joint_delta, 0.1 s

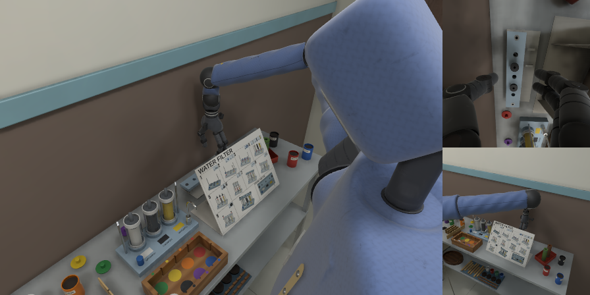R joints 119 72 -138 92 -70 8 -57, 654 -718 1012, -1 0 -100, -96 26 1, 71, tips 0 -48 176, 15 46 178, -15 46 178. Torso joints 845. Base. Camera 148 291 1822, 34 -74 -58, -91 -42 2

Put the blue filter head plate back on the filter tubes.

R438503532493531479499501t500500500i500500500m500500500 B500500500
